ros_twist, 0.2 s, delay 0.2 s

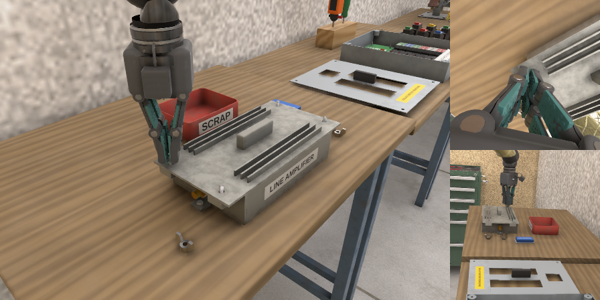R 764 -85 90, 1 0 -100, -85 -53 0, 3. Camera 466 253 352, 44 -73 -52, -86 -51 -1

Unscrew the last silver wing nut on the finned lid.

twist: {linear: {x: 0.000, y: -0.004, z: 0.000}, angular: {x: -0.02, y: -0.03, z: 1.97}}
gripper: {position: 0.000}
